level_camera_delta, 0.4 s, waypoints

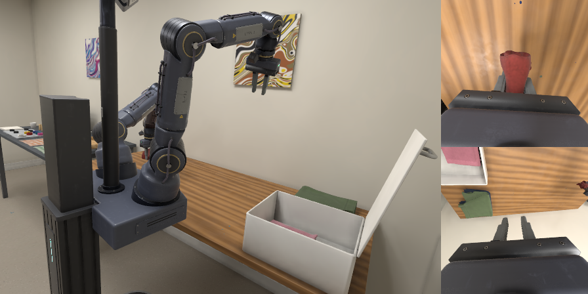R 144 -15 927, 4 89 45, -89 -17 41, 28. L -426 455 1499, 0 100 0, 67 0 75, 28. Base. Camera 550, 2 23 97, 100 -8 0

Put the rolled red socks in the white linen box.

R500500500 L570409448500494500498 B500500500
